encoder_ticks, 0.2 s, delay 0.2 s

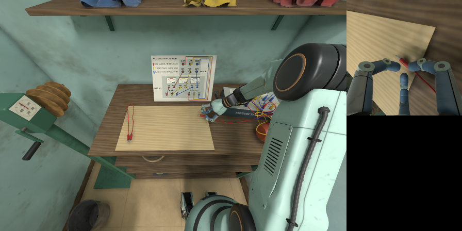R joints 15 31 104 50 50 52, 498 5 937, 15 54 -83, -21 -80 -56, 19, tips 0 -17 133, 15 9 133, -15 8 133. Torso joints 279. Base. Camera 47 209 1521, 60 -1 -80, -1 -100 0
2223,2398,3234,2622,2617,2642,19,0,-17,133,15,9,133,-15,8,133,279,0,0,2048

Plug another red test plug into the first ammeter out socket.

2213,2410,3227,2627,2617,2637,19,0,-17,133,16,9,133,-15,8,133,279,0,0,2048
